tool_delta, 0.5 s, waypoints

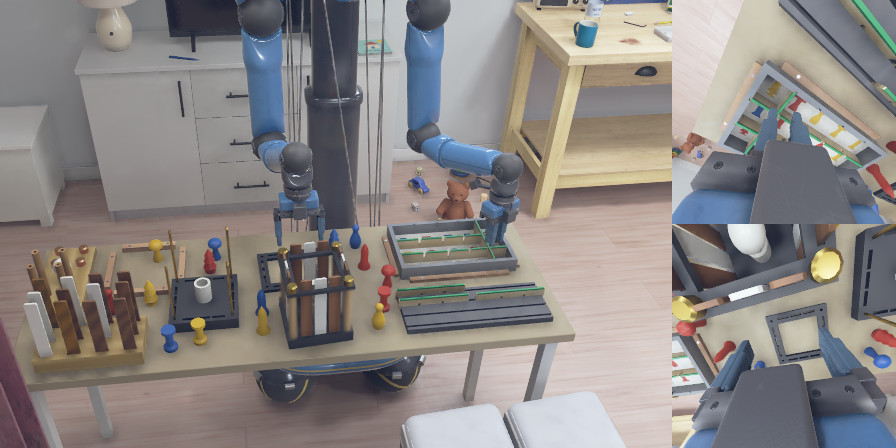R -75 1065 1389, 3 99 -10, -99 2 -14, 94. L 446 1135 1492, 0 100 0, -84 0 -55, 21. Base. Camera 1226, 1 59 81, 100 -1 0

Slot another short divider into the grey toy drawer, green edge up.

R500500500 L571533513500500435500 B500500500
